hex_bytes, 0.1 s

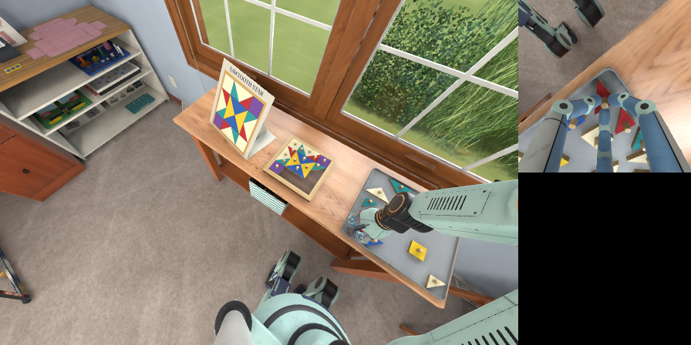R 362 657 96, 0 100 0, 26 0 96, 14, tips 0 -14 147, 13 7 146, -13 8 146. Base. Camera 689, 0 90 44, 100 0 0

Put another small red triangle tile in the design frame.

7FF804803800800800FFF80082C7F77EE7EF7FA8207F57F7800800800
